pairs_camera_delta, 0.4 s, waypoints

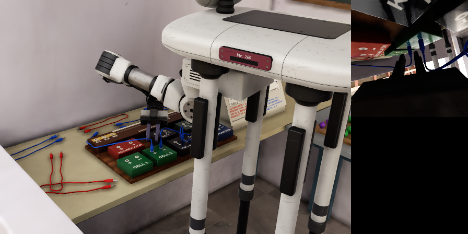R -93 87 1681, -5 87 -50, 100 4 -4, 23. Base. Camera 1676, 3 -91 -42

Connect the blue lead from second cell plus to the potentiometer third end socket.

position x=-31 y=-63 z=+31 rotation rx=+16.5 ry=+3.6 rz=-0.1 | base forward=-1 left=+0 turn_left=+0.0
